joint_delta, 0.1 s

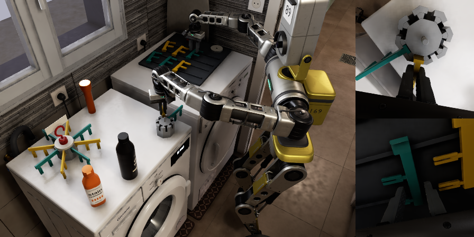R joints 105 68 -115 53 -79 85 -80, 443 -594 980, -1 0 -100, 89 -46 -1, 33. L joints 97 -1 -100 46 102 -88 -27, 557 1 999, 0 0 -100, 96 29 -1, 7. Torso joints 431. Base. Camera 401 1005 1915, 6 -72 -69, -100 -9 0

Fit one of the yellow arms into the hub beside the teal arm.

R493500500500502492500500 L496502499503497504501493 B500500500
